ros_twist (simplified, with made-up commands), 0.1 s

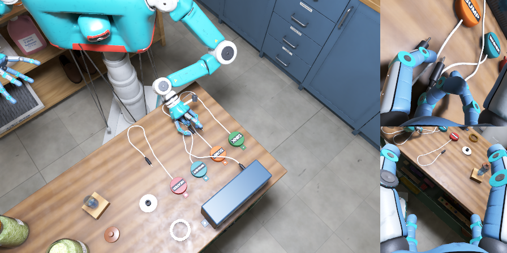R 386 -142 328, 24 81 -54, 78 -49 -39, 126, tips 0 -73 123, 72 0 123, 0 72 123, -72 0 123. L 370 394 21, 56 60 -57, 36 44 82, 66, tips 0 97 106, 21 0 123, 0 17 79, -21 0 123. Base. Camera 885 437 1086, -44 -4 -90, -8 100 -1

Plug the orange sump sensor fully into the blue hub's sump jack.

right_twist: {linear: {x: 0.000, y: 0.000, z: 0.000}, angular: {x: 0.00, y: 0.00, z: 0.00}}
right_gripper: {position: 0.126}
right_thumb: {thumb_x: 0.000, thumb_y: 0.000, thumb_z: 0.000}
right_index: {index_x: 0.000, index_y: 0.000, index_z: 0.000}
right_middle: {middle_x: 0.000, middle_y: 0.000, middle_z: 0.000}
right_ring: {ring_x: 0.000, ring_y: 0.000, ring_z: 0.000}
left_twist: {linear: {x: 0.000, y: -0.001, z: -0.021}, angular: {x: 0.00, y: 0.00, z: 0.00}}
left_gripper: {position: 0.066}
left_thumb: {thumb_x: 0.000, thumb_y: 0.000, thumb_z: 0.000}
left_index: {index_x: 0.000, index_y: 0.000, index_z: 0.000}
left_middle: {middle_x: 0.000, middle_y: 0.000, middle_z: 0.000}
left_ring: {ring_x: 0.000, ring_y: 0.000, ring_z: 0.000}
cmd_vel: {linear: {x: 0.000, y: 0.000}, angular: {z: 0.00}}
